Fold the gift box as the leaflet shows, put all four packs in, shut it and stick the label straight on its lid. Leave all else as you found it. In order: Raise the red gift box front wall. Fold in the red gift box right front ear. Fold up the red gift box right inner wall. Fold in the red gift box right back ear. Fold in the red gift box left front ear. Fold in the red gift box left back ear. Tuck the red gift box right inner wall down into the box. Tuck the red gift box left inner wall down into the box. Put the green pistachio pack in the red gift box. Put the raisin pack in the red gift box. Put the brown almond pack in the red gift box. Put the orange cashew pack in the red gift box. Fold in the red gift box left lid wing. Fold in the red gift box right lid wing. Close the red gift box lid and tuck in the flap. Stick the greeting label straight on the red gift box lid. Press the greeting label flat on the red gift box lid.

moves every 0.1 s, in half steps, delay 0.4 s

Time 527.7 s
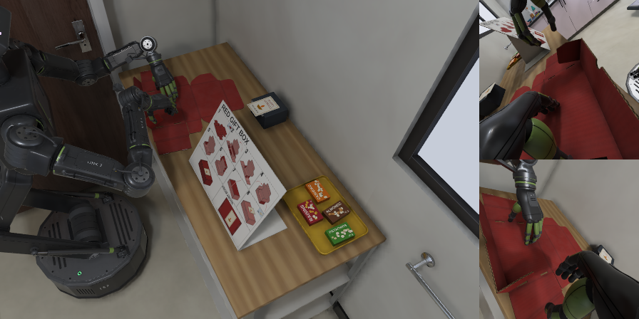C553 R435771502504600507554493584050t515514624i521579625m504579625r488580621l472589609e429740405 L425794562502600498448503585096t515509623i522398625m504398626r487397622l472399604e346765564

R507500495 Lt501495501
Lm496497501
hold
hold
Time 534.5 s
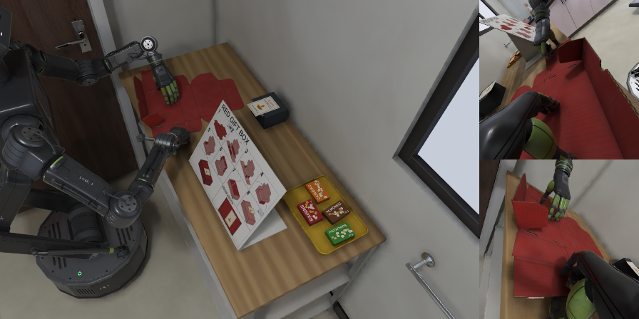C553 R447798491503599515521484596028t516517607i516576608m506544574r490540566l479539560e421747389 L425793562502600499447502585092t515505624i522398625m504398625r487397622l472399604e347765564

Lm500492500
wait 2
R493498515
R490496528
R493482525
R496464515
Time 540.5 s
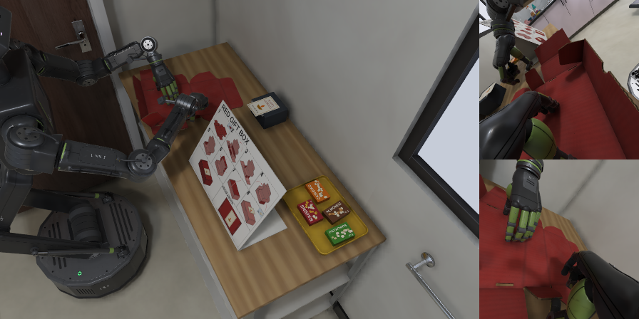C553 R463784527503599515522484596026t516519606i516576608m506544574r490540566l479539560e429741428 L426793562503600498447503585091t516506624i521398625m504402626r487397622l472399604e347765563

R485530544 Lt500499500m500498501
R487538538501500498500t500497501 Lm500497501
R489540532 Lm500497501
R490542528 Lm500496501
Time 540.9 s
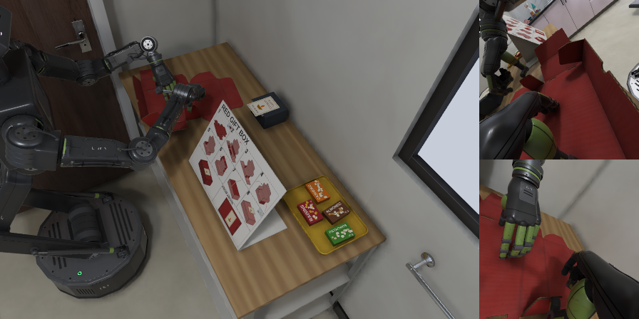C553 R459784539503599515522485596026t518519606i516576608m506544574r490540566l479539560e427740439 L425793562502600499447502585091t516505624i521398625m504401625r487397622l472399604e347765563

R495536519t499500500
R497524510 Lm500496501
R500512503t499500500 Lm500495501
Rt499500500
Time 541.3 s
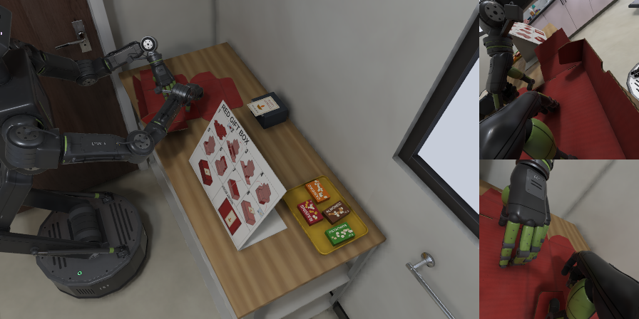C553 R457793546503599515522485596028t518517607i516576608m506544574r490540566l479539560e423743447 L425793562502600499447502585091t516505623i521398625m504400625r487397622l472399604e347765564

Lm500494501
Lt501500500
Rt499501500 Lm499493501
hold
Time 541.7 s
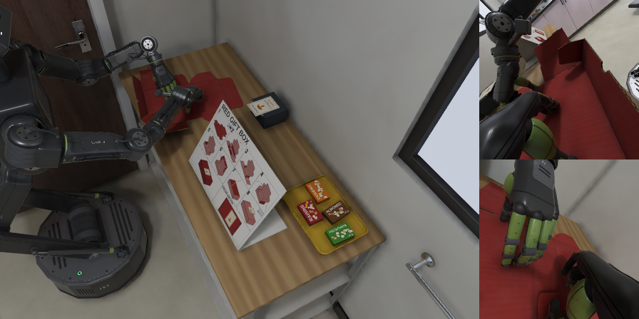C553 R456797547504599515522484596028t516517607i516576608m506544574r490540566l479539560e421744449 L425793562502600499447502585091t516504623i521398625m504400626r487397622l472399604e347765563

Lm499493500
Lm499492500
hold
Lm499491500
hold
hold
Lm499490500
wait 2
Rt500499500 Lm499490499
Lm499490499
Rt500499499
hold
Lm500496500e504514480
Lt502500500m500498500e511518468
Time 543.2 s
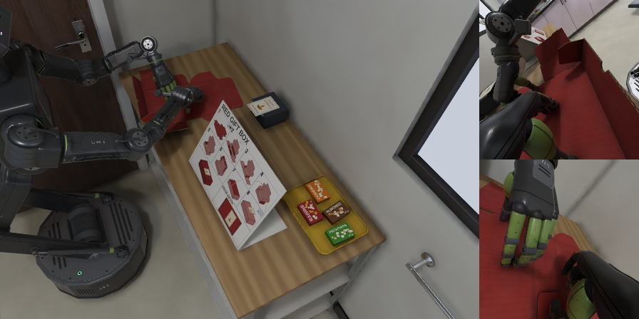C553 R457797547504599515522484596028t516517607i516576608m506544574r490540566l479539560e421744449 L425794562502600499447501585093t516504623i521398625m504394625r487397622l472399604e347765564

Rt501499500 Lm500500501e509516469
Li501500500m500501501
hold
Lm500502502
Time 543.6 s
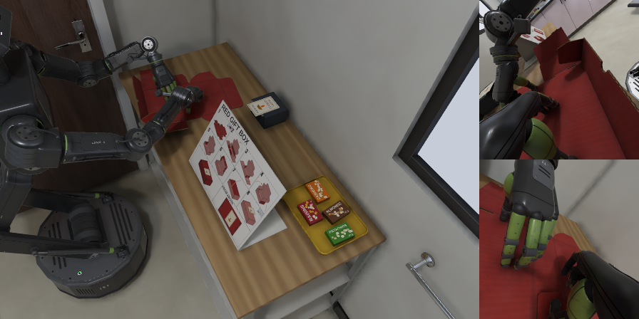C553 R457797547504599515522484596027t516518606i516576608m506544574r490540566l479539560e421744449 L425794562501600500447501585095t516505623i521398625m504392624r487397622l472399604e348767561

Lm500503502
Lm500504502
R500496497 Lm500505502
R502470491
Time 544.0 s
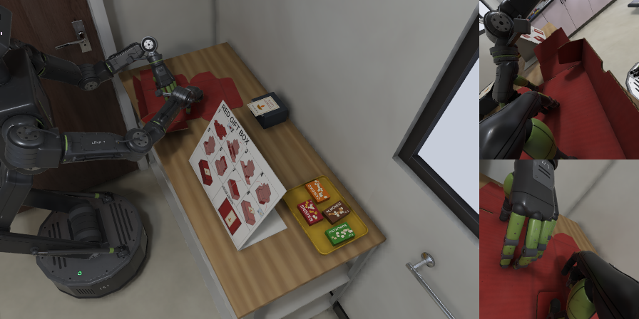C553 R457797547504599515522484596028t516517607i516576608m506544574r490540566l479539560e421744449 L425794562502600499447502585095t516506623i521398625m504393625r487397622l472399604e349767559

R501440483500498500500 Lm501506502
R501424470t499500500 Lm501506501
R499426460500498500500 Lm501507501
R483442463497496500500e525476459 Lt501498501m501508501
R465458474493490502500
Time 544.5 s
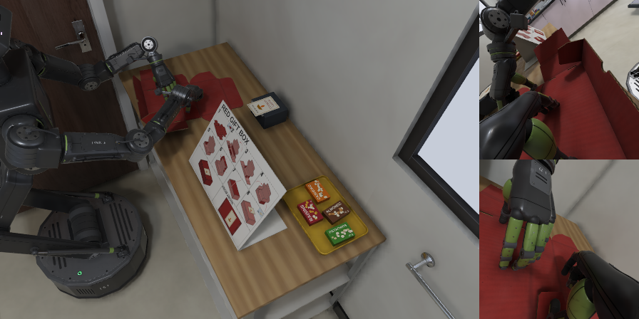C553 R457791546504599515521484596028t517517607i516576608m506544574r490540566l479539560e423742446 L426794562502600499447502585095t517506623i521398625m504394625r487397622l472399604e349767559

R447474486490486502500 Lm501508502
R437482495489484501500 Li499500500m501509502
R432488499487482500500
R430488498489482501500 Lm501510502
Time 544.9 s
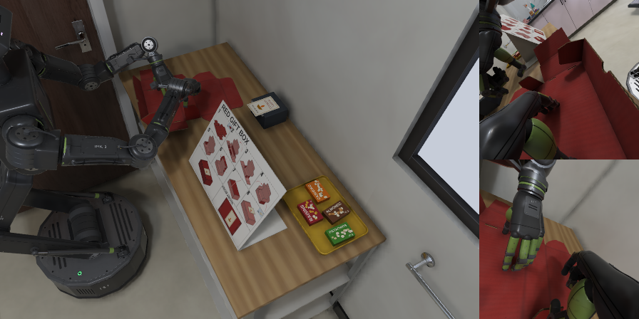C553 R453778538503599513517486598028t516517607i516576608m506544574r490540566l479539560e428738437 L426794562502600499447502585096t516508623i521398625m504395624r487397622l472399604e349767559

R431488496489482501500
R436488497489484501500 Lm501511502
R457492499492490501500
Lm501512503
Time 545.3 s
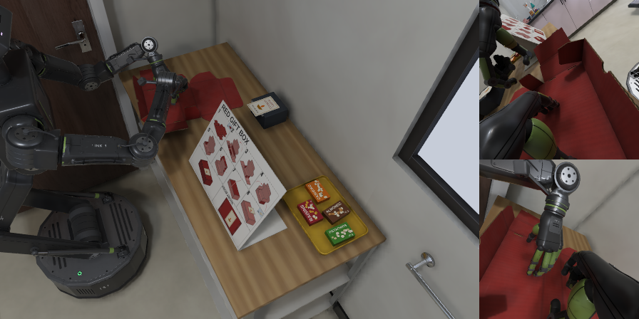C553 R439774537501600506505494600028t516517607i516576608m506544574r490540566l479539560e429736437 L426794562502600499447502585096t516507623i521398625m504395624r487397622l472399604e349767559

hold
Lm501513503
hold
hold
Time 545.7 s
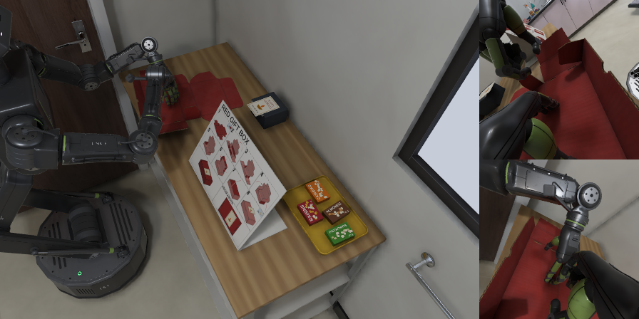C553 R430773537501600500497500600028t516517607i516576608m506544574r490540566l479539560e429735439 L426794562502600499447502585096t516507623i521398625m504395625r487397622l472399604e349767559

R499498502 Lm502513502
R497498503 Lt500497501
Lm502514501
hold
Lt500497500
Lm501514501
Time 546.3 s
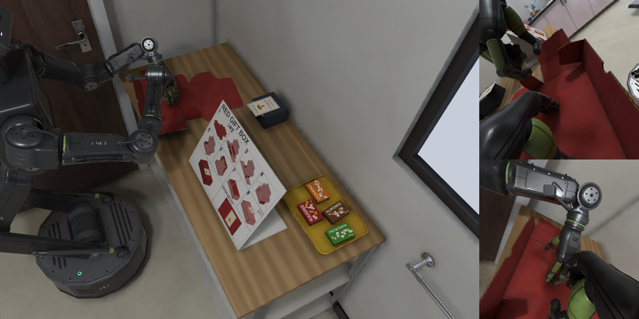C553 R430773537500600500497500600028t516517607i516576608m506544574r490540566l479539560e429735440 L426794562502600498447503585096t517508623i521398625m504396625r487397622l472399604e349767559

Rt501500501i500501502
Rt502497507i499506509 Lm501514502
Rt504488514i499517515 Lm501514502
Rt498478515i499521513
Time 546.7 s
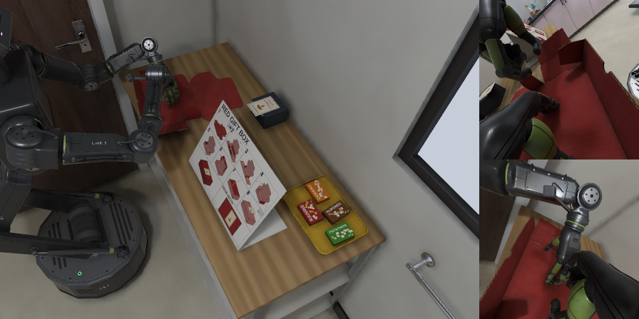C553 R430773537500600500497500600028t516517607i516576608m506544574r490540566l479539560e429735440 L426794561502600499447502585096t516508623i521398625m504396625r487397622l472399604e349768559

Rt496477509i501520506
Rt498483502i501511501 Lm501513502
Rt500493500i500505500
Rt500497500i500503499 Li501500500
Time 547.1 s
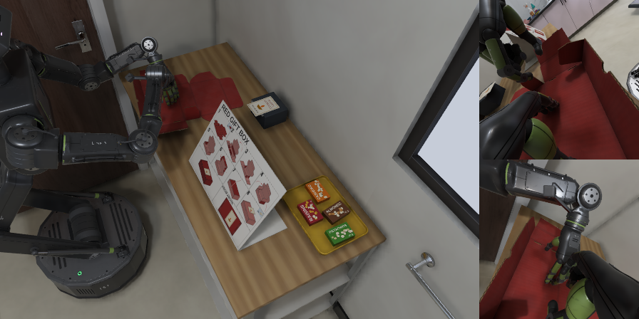C553 R430773537500600500497500600042t519509618i515589621m506544574r490540566l479539560e429735440 L426794562502600499447502585095t516508623i521398625m504398625r487397622l472399604e349767559

Rt499499500i500503499
R497500500t500504501i501500500 L492520501t499488503i500505500m500513501r500507500l501505503
Rt500503501i501499500 L492508501t499489502i500509500m500514500r500512500l501509504
R497504500 L492490501m500513500r500512500l500509504
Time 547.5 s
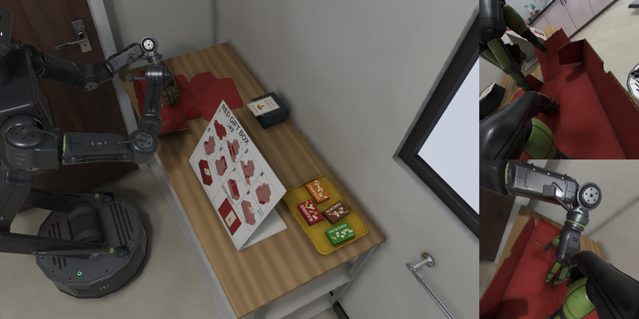C553 R430773537500600500497500600070t516489623i515604624m506544574r490540566l479539560e429735440 L426794562502600499447502585095t516508623i521398625m504398625r487397622l472399604e349767559

R499522502 L489462504t500494500i500505498m500505500r500505500
R496538502 L484434507503494500500t500497500i500500499m500503500r500503500l500503501e488480534
R494546501500498500500 L469426513505474497500t500497500i500503500m500502500e455488549
R493552499i502506498 L455430515505454494500t500493500m501504500e438506535
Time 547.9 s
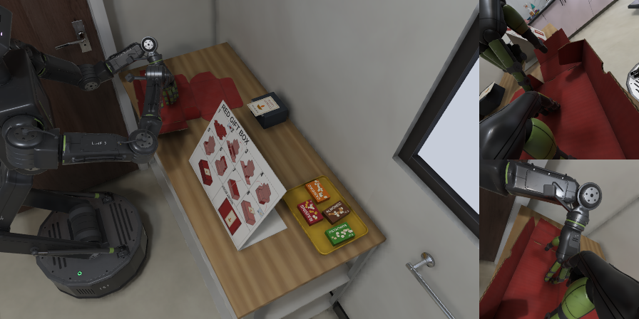C553 R430773537500600500497500600066t515491624i515600625m506544574r490540566l479539560e429735439 L425793562501600499447501585081t515502625i521406627m504406625r487406622l473405607e349767559

R496548502 L444440519505444497500t500483500i499508500m500505500
R499544502i500505499 L442444520507440495500t500496500i500501500m500501500
R500538500 L438458519508438496500t500505500m500498500
R500528500e495506503 L430476520508438496500e425516507
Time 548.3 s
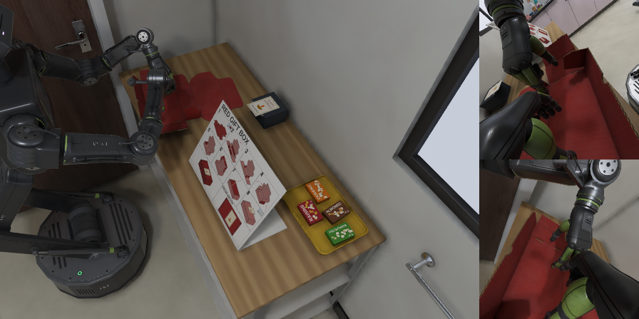C553 R430782538500600500497500600064t515491624i515598626m506544574r490540566l479539560e427740440 L420781565502600502436499577070t515496625i521411626m504411625r488411622l472410609e341766567

R499522502 L421498521508440499500e408514506
R499520502 L415512519510440500500
R497524500 L414518518510440500500
R500522497i500499500 L414520518510440500500
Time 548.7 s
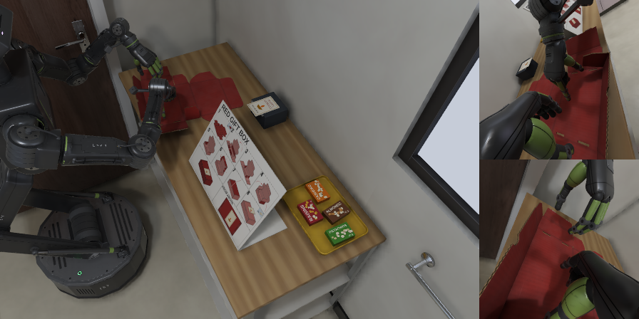C553 R429791539500600500496500600067t515491624i516602625m506544574r490540566l479539560e425743440 L407771570503600508409500541064t515491625i521413626m504412625r488411622l472410609e326770568

R500514497 L412520519509438502500
R501514496 L421518518509444502500
Rt501503501 L456512510506468502500
hold
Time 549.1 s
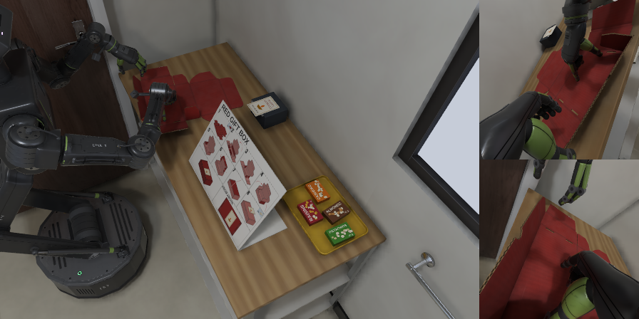C553 R429796540500600500496500600068t515490624i515602625m506544574r490540566l479539560e424745441 L388774576499599516400500496068t515495625i521412626m504412625r488411622l472410609e306775564

hold
Rt501504501 L503500500
Le508506491
Le521518474
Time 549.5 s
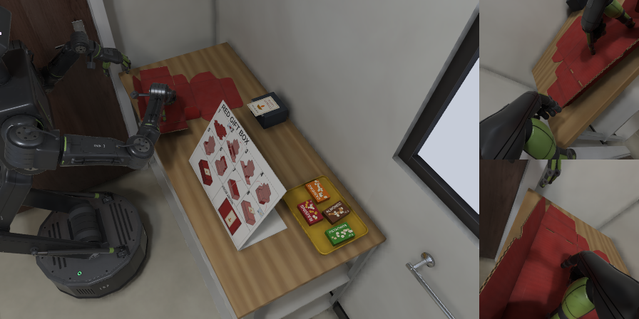C553 R429796540501600500496500600068t515489624i515602625m506544574r490540566l479539560e424745441 L375777579494598519407501464068t515495625i521412626m504412625r488411622l472410609e297777559

Rt500505502i499499500 Le534528461
Ri499498500 Le541530456
Rt501506502i500497501 Le542526454
Rt501506502i500496501 Le533518465
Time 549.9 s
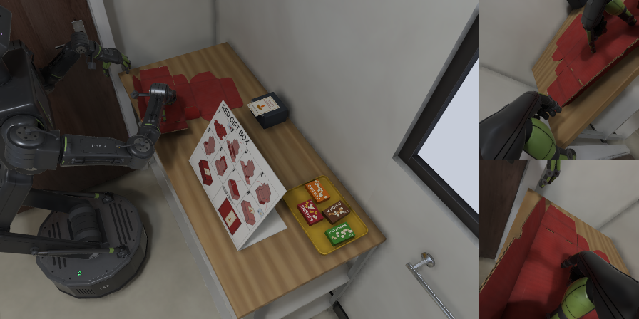C553 R429796540501600500496500600069t515489623i515602625m506544574r490540566l479539560e424745441 L375777579493598519406500465068t515495625i521412626m504412625r488411622l472410609e299779556

Ri500494502
Rt501506502i500493502
Rt501507502i500491502
Ri500491502
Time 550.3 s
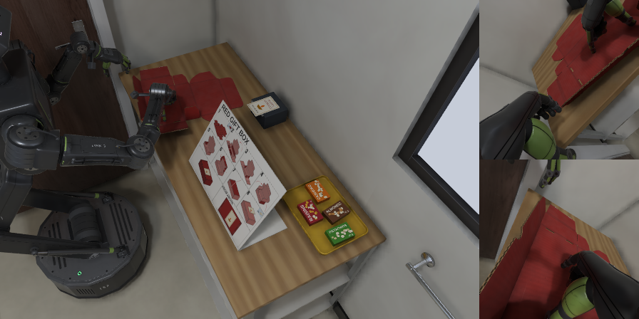C553 R429796540501600500496500600068t515490624i515602625m506544574r490540566l479539560e424745442 L375777579493598519406500465068t515495625i521412626m504412625r488411622l472410609e307784547

Ri500491502
Rt501508502i501490502 L500510497
Rt501509502i501489502 L500540497
L504560498
